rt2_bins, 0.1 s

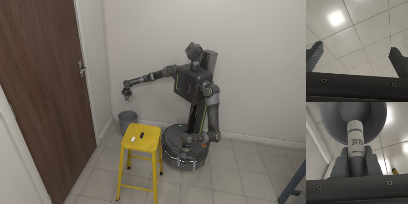R 366 -639 512, 0 0 -100, -54 84 0, 24. L 466 440 559, 19 37 -91, -36 89 29, 110. Camera 1212 1014 1660, -50 -68 -53, -82 57 4

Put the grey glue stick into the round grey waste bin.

0 128 128 121 128 128 128 214 128 128 122 128 128 128 0
